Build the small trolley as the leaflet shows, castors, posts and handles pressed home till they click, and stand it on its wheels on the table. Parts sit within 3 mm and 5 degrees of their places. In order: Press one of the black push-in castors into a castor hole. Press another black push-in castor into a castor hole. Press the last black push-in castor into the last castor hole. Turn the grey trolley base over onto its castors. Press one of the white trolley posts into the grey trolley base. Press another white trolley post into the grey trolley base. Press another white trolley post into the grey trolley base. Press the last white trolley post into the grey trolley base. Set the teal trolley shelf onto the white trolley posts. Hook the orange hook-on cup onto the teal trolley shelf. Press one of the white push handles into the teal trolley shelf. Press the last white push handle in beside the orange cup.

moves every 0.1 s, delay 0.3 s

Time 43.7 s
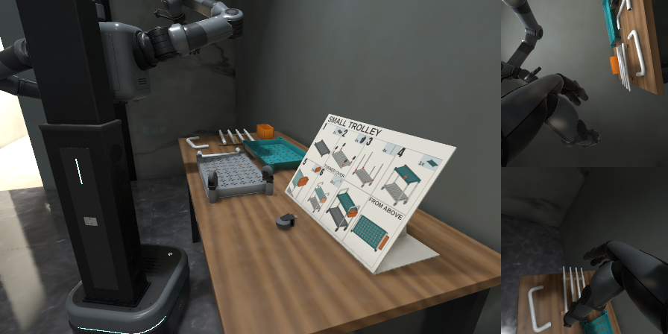C520 R420483619500600500537500593096t517487622i529606623m506607625r482607621e483463549 L342544622541531585410528533061t517492623i527415625m506414625r487460566e244509523

B500500484
B500500469
R502501501500501500500 B500500456
R503501501 B500500446
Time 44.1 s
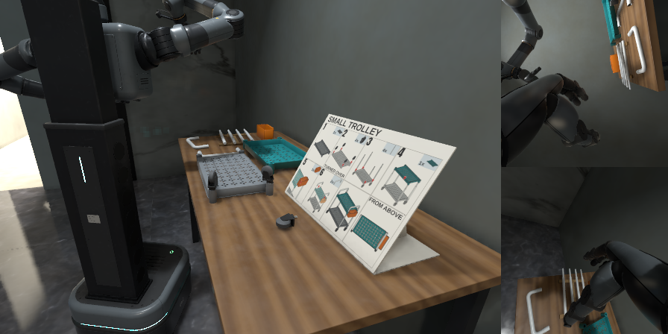C520 R421483621500600500538500593096t517487622i529606623m506607625r482607621e484463553 L343544624542531585410528534061t517492623i527415625m506414625r487460566e244509528

L502499500 B500500438
B500500432
B500500427
B500500423
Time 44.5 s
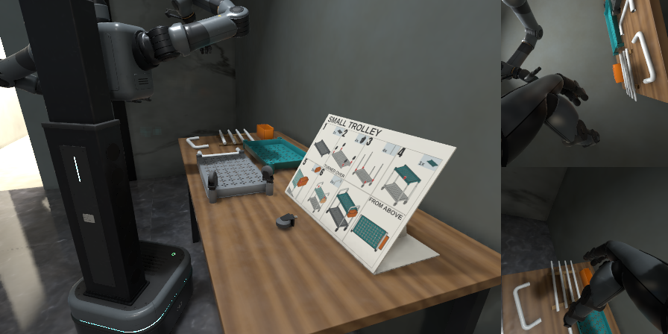C520 R434483615500600500549500587096t517487622i529606623m506607625r482607621e489463539 L357544627551531580415528544061t517492623i527415625m506414625r487460566e248509542

R501500500 L501501500 B500500422
R501500499 B500500424
B500500428
B500500434
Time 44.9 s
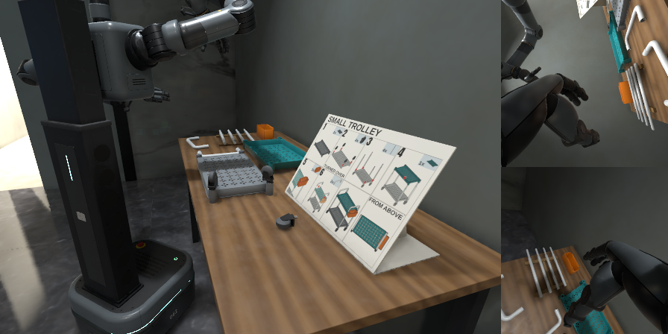C520 R460483595500600500568500573096t517487622i529606623m506607625r482607621e494463512 L388544625569531565428528563061t517492623i527415625m506414625r487460566e260509567

B500500442
L499500500 B500500452
R499500501 B500500464
B500500476
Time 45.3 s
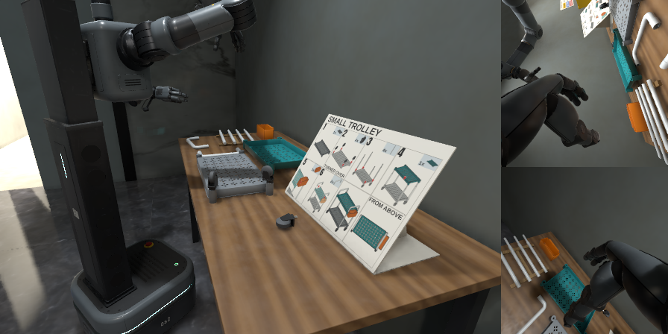C520 R477483573500600500582500557096t517487622i529606623m506607625r482607621e493463484 L413544618581531549443528577061t517492623i527415625m506414625r487460566e277510589

L498500501 B500500489
R499500502
hold
hold
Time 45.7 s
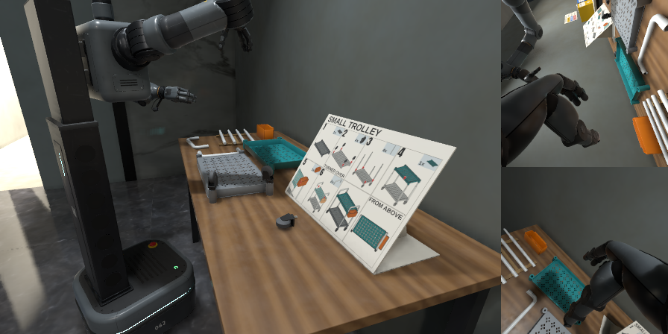C520 R484483562500600500587500548096t517487622i529606623m506607625r482607621e490463470 L425544613586531541451528582061t517492623i527415625m506414625r487460566e287509599

L500499500
hold
hold
hold
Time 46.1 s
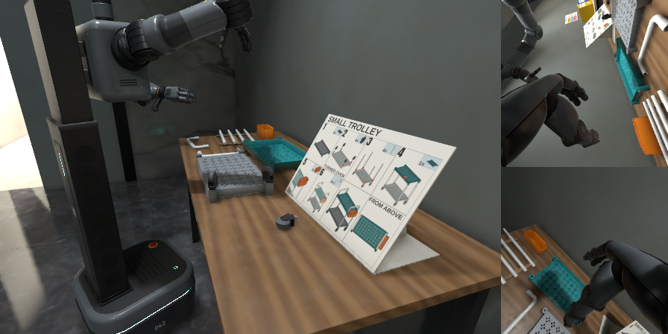C520 R484483562500600500587500548096t517487622i529606623m506607625r482607621e490463470 L424544613586531541451528582061t517492623i527415625m506414625r487460566e287509599

hold
Rr500497501
Rr502477499
Rr505443481
Rr504441456
Rr502463451
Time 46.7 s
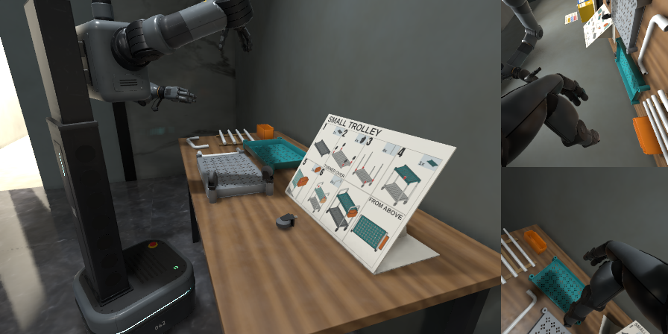C520 R484483562500600500587500549096t517487622i529606623m506607625r482606621e490463470 L424544613586531541451528582061t517492623i527415625m506414625r487460566e287509599

hold
Rr500499489
Rr500500495
hold
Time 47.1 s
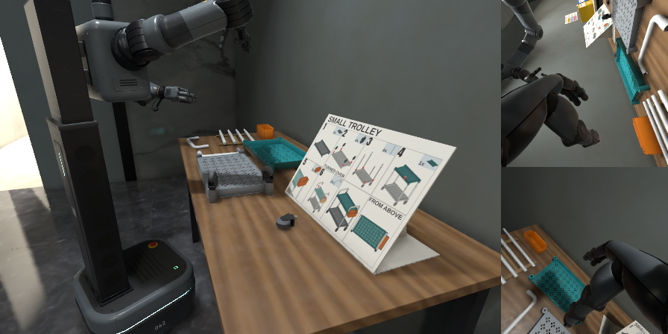C520 R484483562500600500587500549096t517487622i529606623m506607625r487541581e490463470 L424543613586531541451528582061t517492623i527415625m506414625r487460566e287509599

R498501501501500502500
R495504504503500505500
R491507508506501509500
R487509511509502513500
